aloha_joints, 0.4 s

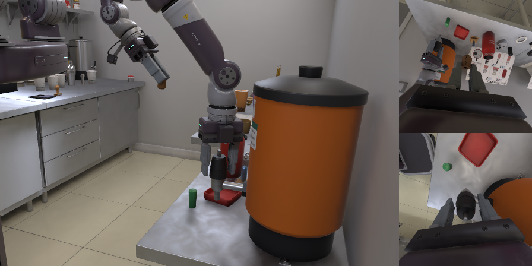R joints -1 66 22 54 0 39 83, 562 -181 139, -1 0 -100, 99 14 -1, 56. L joints -22 13 32 128 1 -33 -1, 424 46 328, 61 -24 -76, 37 93 1, 21. Torso joints 895. Base. Camera 434 -897 430, 11 96 -27, 99 -10 4
[-0.379, 0.225, 0.553, 2.228, 0.015, -0.580, -0.014, 0.23, -0.016, 1.153, 0.376, 0.941, 0.004, 0.676, 1.447, 0.60, 0.895, 0.000, 0.000, 0.000]

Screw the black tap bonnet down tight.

[-0.379, 0.225, 0.553, 2.228, 0.015, -0.580, -0.014, 0.18, -0.018, 1.147, 0.375, 0.944, -0.003, 0.680, 0.600, 0.60, 0.895, 0.000, 0.000, 0.000]
